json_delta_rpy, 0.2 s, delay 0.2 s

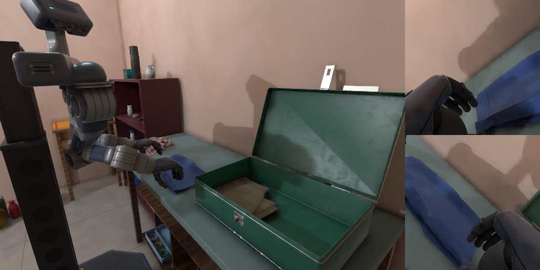R 295 -234 51, 33 7 -94, 92 21 34, 38, tips 15 21 124, 21 73 126, 4 73 125, -13 74 122, -28 76 110. L 356 43 51, 53 0 -85, -85 0 -53, 39, tips 15 -20 124, 21 -73 125, 4 -74 125, -13 -74 122, -28 -76 109. Base. Camera -28 -923 450, 55 79 -28, 81 -58 -3

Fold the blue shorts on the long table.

{"right": {"position": {"x": 5.4, "y": -6.1, "z": 15.2}, "rotation": {"roll": -0.1, "pitch": 1.4, "yaw": 0.0}, "grip": 0.43}, "left": {"position": {"x": 3.6, "y": 2.2, "z": 28.8}, "rotation": {"roll": -0.2, "pitch": 5.6, "yaw": 0.0}, "grip": 0.43}}
